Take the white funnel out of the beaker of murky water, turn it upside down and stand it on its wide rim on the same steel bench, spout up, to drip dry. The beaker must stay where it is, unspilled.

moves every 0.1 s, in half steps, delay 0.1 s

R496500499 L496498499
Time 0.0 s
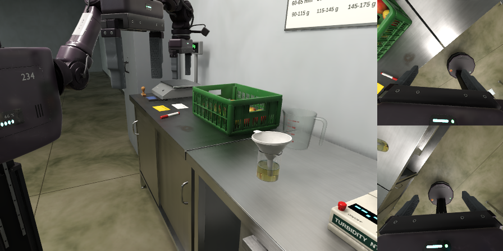C519 R480517354500600500463500407110e399462353 L495530474500600500464500407110e421464492

R496504499 L496502499
R496514497e506520503 L496514499e507516497
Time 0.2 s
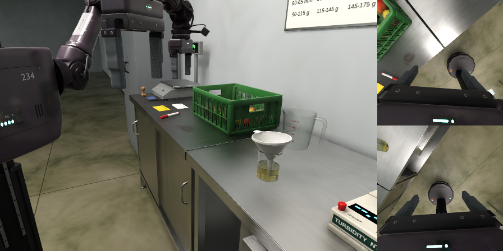C519 R480517354500600500463500407110e399462353 L495531474500600500464500407110e421464492

R496530497e503536505 L496530497e505532495
R496544499e506546501 L496542497e507542497
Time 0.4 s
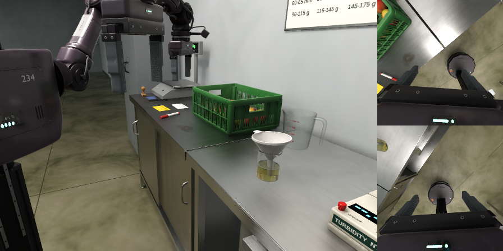C519 R480520354500600500463500407110e399466353 L495534474500600500463500407110e421467493

R496552499e508546491 L498550500e508546503
R496546497e507544495 L498546500e506544503
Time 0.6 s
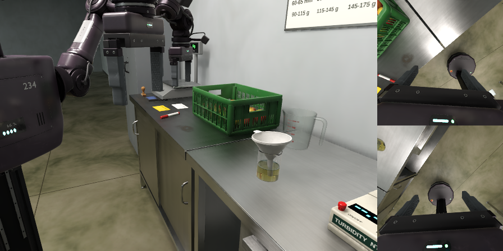C519 R480526354500600500463500407110e400470352 L495540474500600500463500407110e422472493

R496538497e504542503 L496538497e504540499
R494538499e504542503 L496536497e505540497
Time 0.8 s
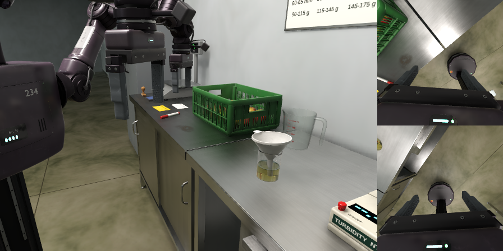C519 R480531354500600500463500407110e400474352 L495545474500600500464500407110e422477493

R494538499e506544503 L496536499e505540497
R496538499e505544505 L496536499e505540497
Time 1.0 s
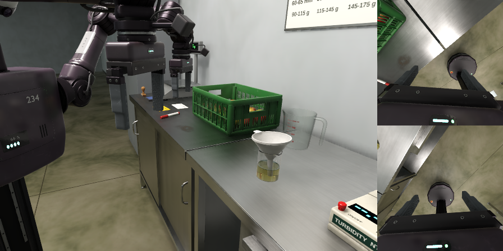C519 R480535354500600500463500407110e400479351 L495549474500600500463500407110e422481493

R498538500e505544505 L498536500e505540497
R496538499e505544505 L498536500e505540497
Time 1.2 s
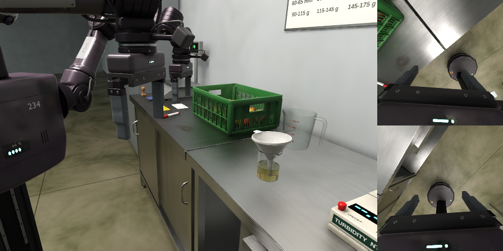C519 R480540354500600500463500407110e400483352 L495553474500600500463500407110e422486493

R496532497e505544509 L496530499e503536492
R496520497e504536515 L496518497e504528489
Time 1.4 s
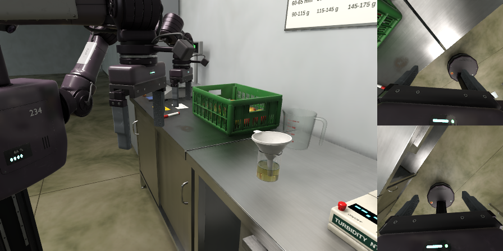C519 R480544354500600500463500407110e400488352 L495557474500600500463500407110e421490493

hold
R496498499
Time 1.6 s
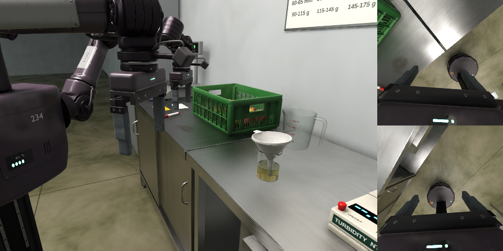C519 R480544354500600500463500407110e399490354 L495558474500600500464500407110e421491492

L496498499
hold
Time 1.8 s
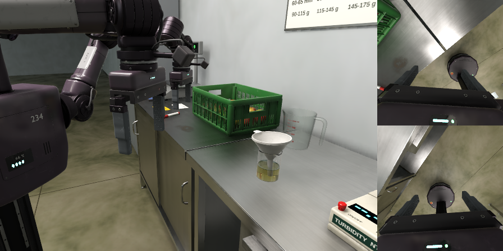C519 R480544354500600500463500407110e399490354 L495558474500600500464500407110e421491492

hold
R500498500497496495500 L508498491501508496494e499494492
R506494501493492493500 L517498483499516492489e498492487
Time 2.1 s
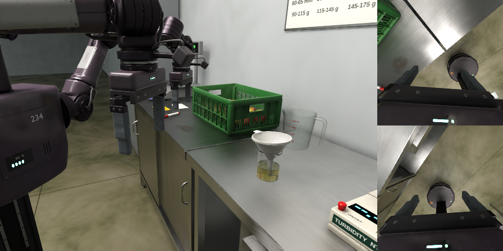C519 R480544354500600500464500407110e399489353 L495558474500600500463500407110e421491492

R510490500492490490500 L525496474500524488500e502496490
R514490502488486488500 L534496467501530484483
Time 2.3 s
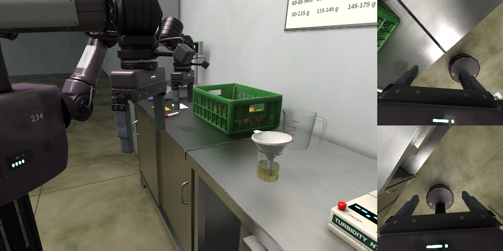C519 R481544354502600498466499406110e399489353 L497558472503600500458501409110e421490491

R517488505486484485500 L541496462501532482500
R517486505486484485500 L543498461501532484494
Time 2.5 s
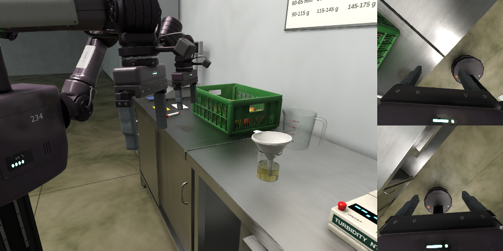C519 R483542355509599492472495404110e398489354 L502557468510599500446505416093e422490491

R518486503488486486500 L544498459499532484500e529514507
R520486503488486486500 L546496457499532482495e534522514
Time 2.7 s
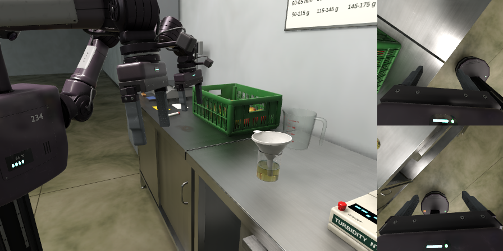C519 R486541356514598488478491403110e397488354 L508557464516599498436509424087e424492491

R519486505486484485500 L546496457499532482500e535522510
R519484505486484485500 L546496457501532484494e536522504
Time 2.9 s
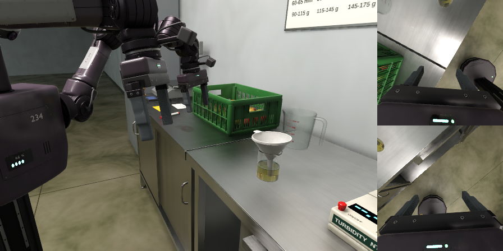C519 R488539356520597484482488402110e396488354 L513557459522597496428513432082e428494492

R519484505488484486500 L546498457501532484500e536520502
R519484505488486486500e505502495 L544498455499532484494e536522502
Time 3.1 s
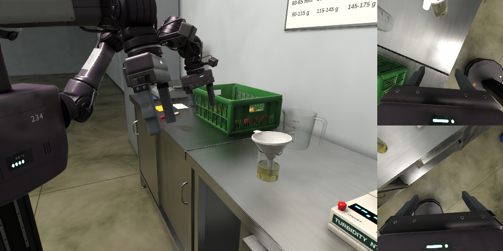C519 R491538357526594481488483402110e395487354 L518557454527596493421518441076e432496492

R521484506487486483500e507504495 L544498455499532482500e534522502
R521484506486484485500e507504497 L544500457501532482494e535524500
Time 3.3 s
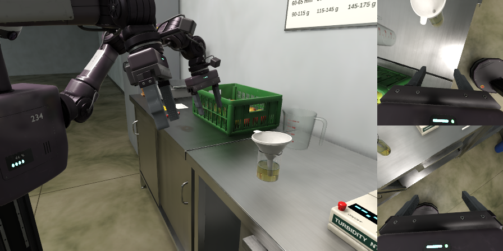C519 R493536357531593479491480402110e395487354 L522557451530595490417521449070e433497493

R521482508486484485500e507504497 L542502458501532484500e531520497
R521482508488486486500e509504495 L542502458499534484495
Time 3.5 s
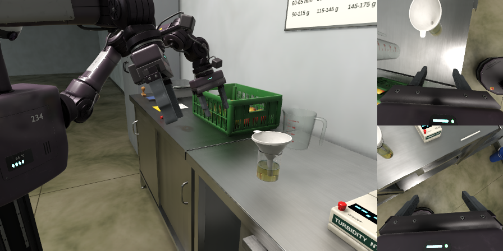C519 R496534359539589475497474403110e396487353 L529557445536592485412528462064e438500492

R521484506488486486500e507504495 L539502460499532482500
R523482506486484485500e507504495 L537502460499532482494
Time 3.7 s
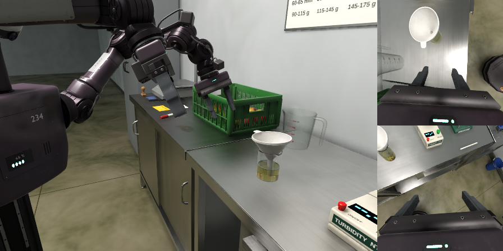C519 R499532360545585473501470405110e396487352 L534558440539590480409534474059e440501492

R523482508486484485500e507504497 L535504461501532484500
R523482510488484486500e507504495 L532508465501532484494
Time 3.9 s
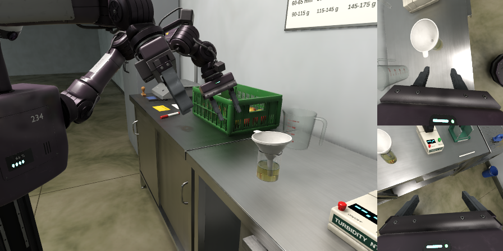C519 R502530360551581472505465407110e396487351 L538558436542587475409540485053e442502491

R523482508488486486500e510506492 L530510467499532482500
R523482508486486485500e512508490 L527510470499532482495
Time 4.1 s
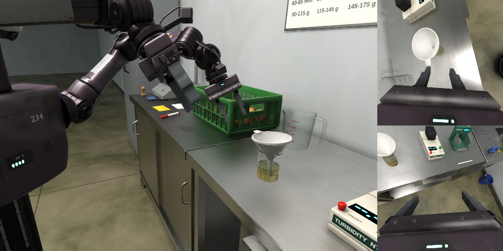C519 R505529362557577471508460409110e396488350 L542559432544585470411545496047e444504491

R523482508486484485500 L523512473501532484500
R521484508488486486500 L516512476501532484494
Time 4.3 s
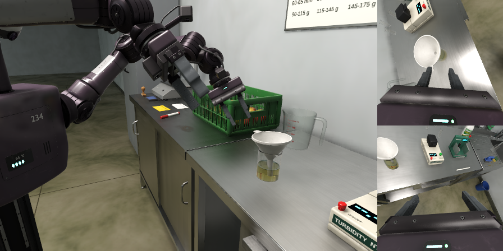C519 R507527362561573471510456411110e397488350 L544560430545582466413549505042e445505491

R517484507490488488500 L511510482498526486500
R511488506493492493500e509506495 L506506489498518489500
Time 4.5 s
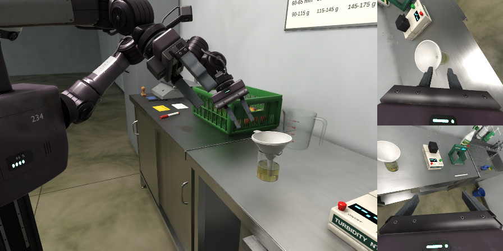C519 R511525363568568471513450414110e397488349 L547562426545579459419555517036e447507492

R504494503497496495500
R498498498498498498500 L496500497500502498500
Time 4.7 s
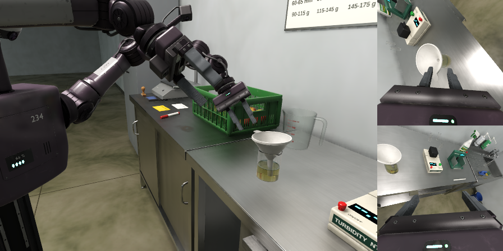C519 R512524364570565471514448416110e397488348 L548563426545578456421558521036e447508492

hold
hold
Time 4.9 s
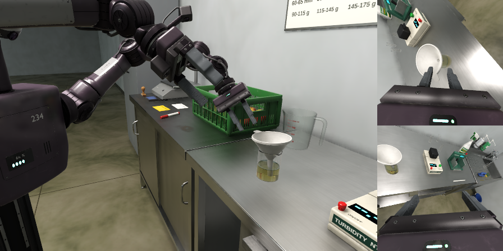C519 R512524364570565471514447416110e397488348 L548563425546577456422558522036e447508493

hold
hold
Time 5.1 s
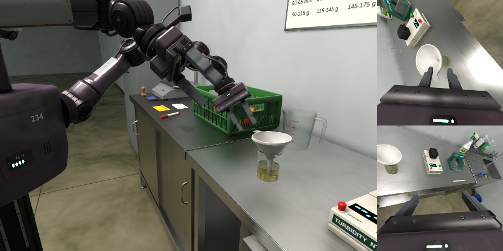C519 R512524364570565471514447416110e397488348 L548563426546577456422558521036e447508493

R496498497
R494498497 L496496497
L494496497
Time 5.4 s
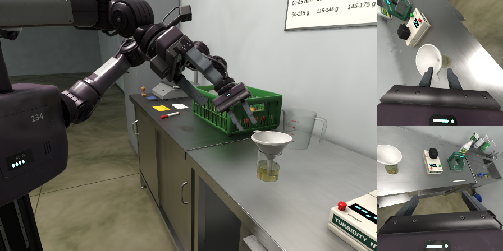C519 R512524364570565471514447416110e397488348 L548563425546577456422558521036e447508493

hold
hold
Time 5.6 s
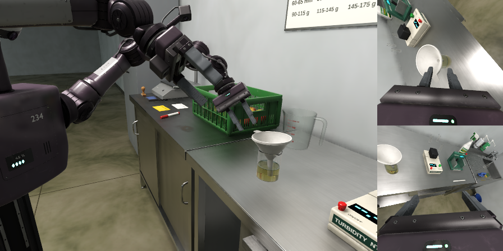C519 R512524364570565471514447416110e397488348 L547563425546577456422558521036e447508493

hold
L500508490496500497500
L502518478495500495500
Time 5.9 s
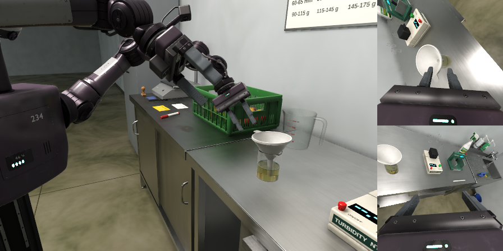C519 R512524364570565471514447416110e397488348 L548563425546577456422559521036e447508493

L511528473495500495500
L519534473
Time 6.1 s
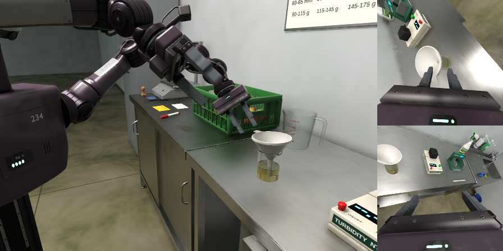C519 R512524364570565471514447416110e397488348 L548566422547575454423561520036e449510493

L520534477
L516526480500500498490
